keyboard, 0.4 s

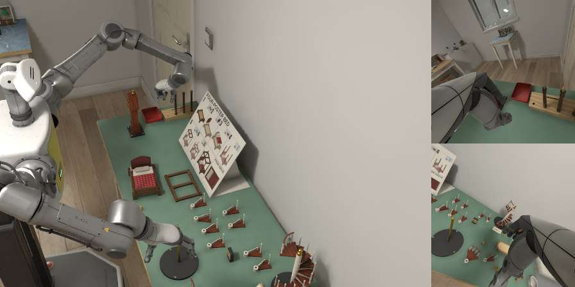R -111 1065 793, 0 100 0, 97 0 25, 104, tips 9 -10 133, 25 112 135, 7 113 135, -11 113 131. L -198 1170 1763, 8 98 20, 92 1 -39, 12, tips 15 -30 134, 16 -70 135, 7 -47 80, -11 -43 71. Base. Camera 1376, 2 63 77, 100 -3 0

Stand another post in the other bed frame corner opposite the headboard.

R> w1 L> d16 f3 w91 k8 e12 j4
